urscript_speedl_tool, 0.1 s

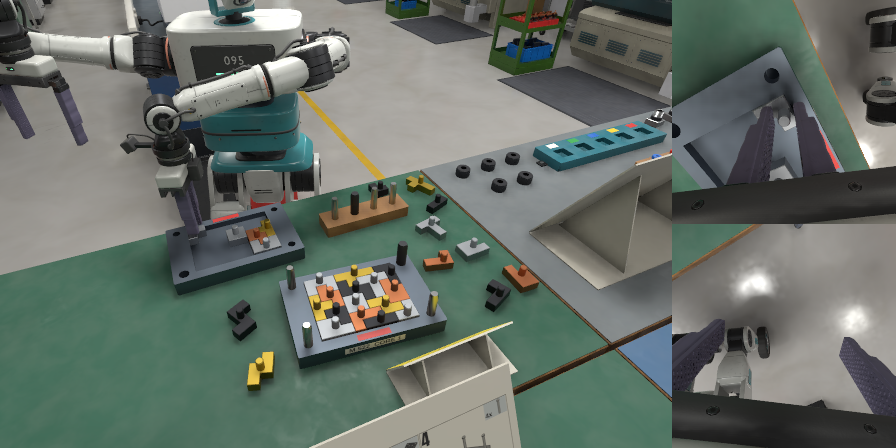R -623 419 841, 0 100 0, -97 -1 24, 128. L -325 585 731, 0 100 0, -5 0 100, 23. Base. Camera 638, -1 63 78, 100 2 0

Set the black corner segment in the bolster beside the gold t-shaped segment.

speedl(in_tool([0.000, 0.000, 0.000, 0.00, 0.00, 0.00]), a=5) # right
rq_move(0) # right
speedl(in_tool([0.000, 0.000, -0.069, 0.00, 0.00, 0.00]), a=5) # left
rq_move(210) # left
set_base([0.000, 0.000, 0.00])
